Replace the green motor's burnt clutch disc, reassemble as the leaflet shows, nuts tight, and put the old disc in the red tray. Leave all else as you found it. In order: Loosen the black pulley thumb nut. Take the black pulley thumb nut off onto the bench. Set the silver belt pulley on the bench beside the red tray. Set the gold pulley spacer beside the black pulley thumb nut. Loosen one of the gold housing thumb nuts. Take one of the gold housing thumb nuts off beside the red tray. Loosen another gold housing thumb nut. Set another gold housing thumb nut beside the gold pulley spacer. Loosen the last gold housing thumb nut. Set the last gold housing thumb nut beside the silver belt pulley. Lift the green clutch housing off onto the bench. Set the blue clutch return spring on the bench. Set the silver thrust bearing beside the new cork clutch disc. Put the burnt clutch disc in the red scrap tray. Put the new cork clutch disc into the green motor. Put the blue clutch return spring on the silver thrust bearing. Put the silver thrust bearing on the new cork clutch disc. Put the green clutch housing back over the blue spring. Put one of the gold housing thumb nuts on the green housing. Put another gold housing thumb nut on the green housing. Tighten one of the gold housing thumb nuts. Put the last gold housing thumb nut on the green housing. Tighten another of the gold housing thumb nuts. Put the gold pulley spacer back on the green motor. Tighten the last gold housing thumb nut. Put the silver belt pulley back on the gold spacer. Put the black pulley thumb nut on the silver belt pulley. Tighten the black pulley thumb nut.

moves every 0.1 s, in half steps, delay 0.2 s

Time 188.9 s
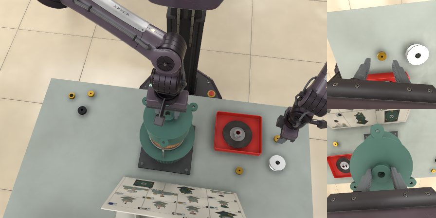C565 R501720347500600500401500515043e442620383 L609782353500600501468501405051e635656396

hold
hold
R496494502 L498498503
R495494504 L495498504
hold
R497492505
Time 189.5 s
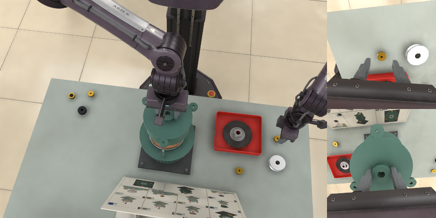C565 R501720347500600500401500515043e442620384 L609782353500600500467500405051e635656396

hold
hold
R496506502 L499522502
R496518502 L499546502
R496524502 L498554503
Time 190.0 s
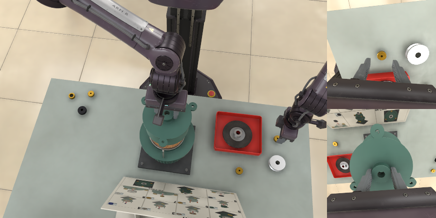C565 R501720347500600500401500515043e442620383 L608782353500600500467500405051e634657395

R499526502 L499546502497500501462
R498536503 L498528503
R498544503 L500508504500500500500
R500540504
R498532503 L499498502
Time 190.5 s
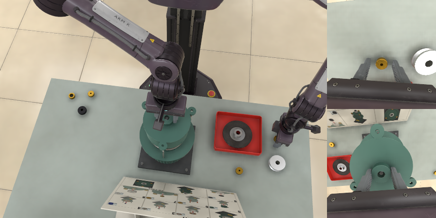C565 R500730347500600500401500515043e443627381 L608794353500600500467500405051e630662391

R498522503
R498514503
R498512503
R498510503
R498504503
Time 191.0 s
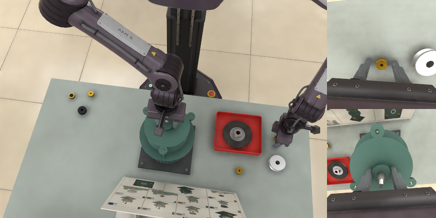C565 R500739347500600500401500515043e444632380 L608794353500600500467500405042e630662391

hold
hold
hold
hold
R498498503500500500517 L493460500500496500500
L482426499500492500500e519464516
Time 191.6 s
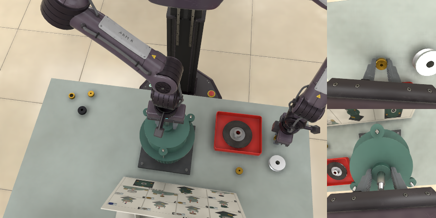C565 R500741347500600500401500515043e444633379 L608794353500600500467500405024e630662391

R498496503 L455420490500484500500e508470502
R498490503 L427432483500474500500e493484484
R498460503 L410438480500466500500
R495426504e496454511 L405442479500464500500
R492406509500498500500e490442517 L406442478500464500500
